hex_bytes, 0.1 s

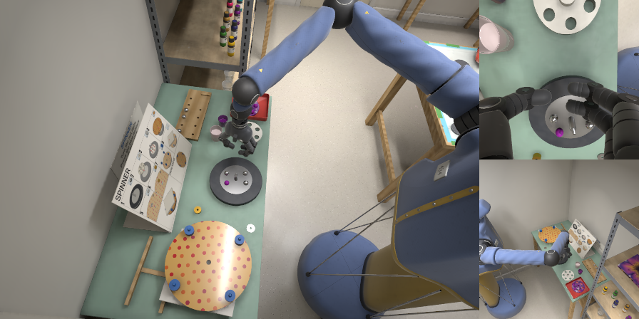R 51 1022 672, 0 100 1, 94 0 -34, 22, tips 0 -23 158, 15 21 160, -15 22 160. Base. Camera 1114, 5 85 52, 100 -6 0

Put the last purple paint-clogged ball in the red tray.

6C28277F87FB807881DB1800800800800800800800800800800800800
